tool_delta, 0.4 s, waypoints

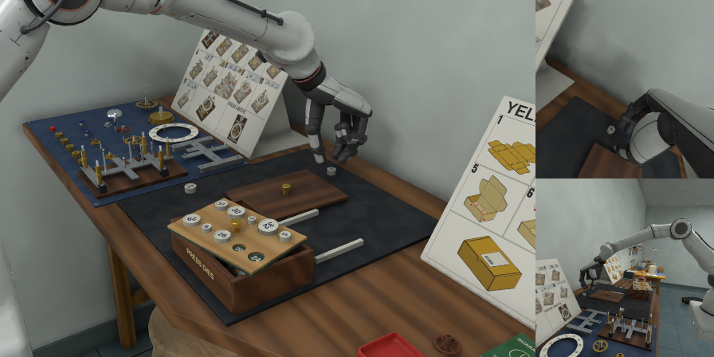R 138 489 1082, -1 100 -1, 87 1 49, 24, tips 21 44 177, 33 89 178, 9 89 178, -14 57 94, -30 55 85. Base. Camera 555, 0 45 89, 100 -1 0

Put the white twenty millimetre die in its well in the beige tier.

R512516506498500500499t500500500i500499500m501500500r500500500l501500500 B500500500
